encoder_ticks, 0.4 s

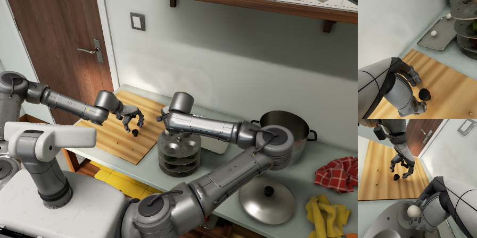R joints 84 67 -76 130 66 -58 54, 587 -106 984, 1 0 -100, 79 61 0, 15, tips 15 27 134, 17 70 136, 7 47 74, -11 44 66. L joints 93 57 -103 115 52 -40 69, 660 95 886, 0 0 -100, -86 51 0, 46, tips 13 -20 134, 26 -81 136, 7 -82 135, -11 -43 72. Torso joints 627. Base. Camera -237 -385 1768, 74 21 -64, 27 -96 -1
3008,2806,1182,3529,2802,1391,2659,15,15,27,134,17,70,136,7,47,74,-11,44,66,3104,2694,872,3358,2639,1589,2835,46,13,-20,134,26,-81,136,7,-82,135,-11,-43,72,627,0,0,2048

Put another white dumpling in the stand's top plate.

2996,2801,1164,3538,2767,1402,2682,0,15,32,133,17,66,134,7,47,74,-11,45,65,3103,2694,872,3358,2638,1589,2835,46,13,-20,134,26,-81,136,7,-82,135,-11,-43,72,628,0,0,2048
